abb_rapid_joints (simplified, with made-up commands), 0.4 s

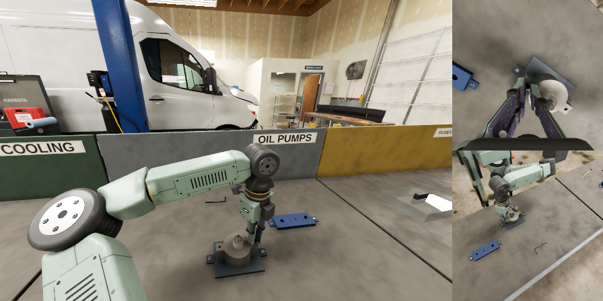R joints -42 110 67 121 61 98 -118, 555 -152 72, 0 0 -100, -54 84 0, 8. Torso joints 574. Base. Camera 247 -16 464, 92 -16 -35, -17 -98 0
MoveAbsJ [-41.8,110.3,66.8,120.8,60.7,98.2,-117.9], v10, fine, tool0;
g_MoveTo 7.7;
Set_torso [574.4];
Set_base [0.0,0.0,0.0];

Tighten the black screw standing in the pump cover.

MoveAbsJ [-39.1,106.2,65.1,120.6,63.0,101.9,-67.0], v50, fine, tool0;
g_MoveTo 0.0;
Set_base [-0.1,0.0,0.0];
